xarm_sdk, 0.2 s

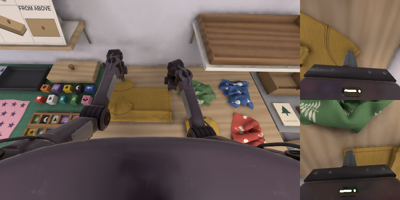R 546 -130 830, 0 0 -100, -100 0 0, 0. L 625 191 830, 0 0 -100, 100 -1 0, 0. Base. Head 0 62. Camera 121 0 1483, 47 0 -89, 0 -100 0
right.set_servo_cartesian([546.4, -130.3, 829.5, -179.9, -0.2, -90.2])
right.set_gripper_position(0)
left.set_servo_cartesian([624.7, 190.7, 829.8, -179.8, 0.1, 89.5])
left.set_gripper_position(0)
base.move(0.0, 0.0, 0.0)
head.move(0.1, 62.0)

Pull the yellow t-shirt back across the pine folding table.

right.set_servo_cartesian([546.6, -129.6, 829.7, -179.9, -0.3, -90.2])
right.set_gripper_position(100)
left.set_servo_cartesian([625.1, 189.7, 829.8, -179.9, 0.0, 89.5])
left.set_gripper_position(100)
